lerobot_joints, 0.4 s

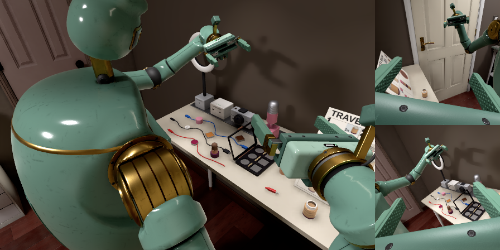R joints 10 47 48 134 -78 91 -38, 316 -278 454, 40 92 -7, 90 -40 -16, 110. L joints 69 39 -35 84 -70 95 -101, 500 130 435, -19 -98 -7, -94 21 -26, 110. Torso joints 333. Base. Camera 7 -514 704, 35 75 -56, 87 -48 -9
{"right_j1.pos": 9.9, "right_j2.pos": 47.1, "right_j3.pos": 48.1, "right_j4.pos": 134.1, "right_j5.pos": -77.6, "right_j6.pos": 90.5, "right_j7.pos": -38.1, "right_grip.pos": 100, "left_j1.pos": 69.0, "left_j2.pos": 38.5, "left_j3.pos": -34.6, "left_j4.pos": 84.1, "left_j5.pos": -69.6, "left_j6.pos": 94.9, "left_j7.pos": -101.0, "left_grip.pos": 100, "t1.pos": 332.6, "forward.pos": 0.0, "left.pos": 0.0, "turn_left.pos": 0.0}

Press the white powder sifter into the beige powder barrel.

{"right_j1.pos": 9.3, "right_j2.pos": 46.6, "right_j3.pos": 47.7, "right_j4.pos": 134.0, "right_j5.pos": -78.0, "right_j6.pos": 90.6, "right_j7.pos": -39.3, "right_grip.pos": 100, "left_j1.pos": 68.4, "left_j2.pos": 38.9, "left_j3.pos": -34.3, "left_j4.pos": 84.7, "left_j5.pos": -69.3, "left_j6.pos": 94.2, "left_j7.pos": -99.7, "left_grip.pos": 100, "t1.pos": 332.6, "forward.pos": 0.0, "left.pos": 0.0, "turn_left.pos": 0.0}
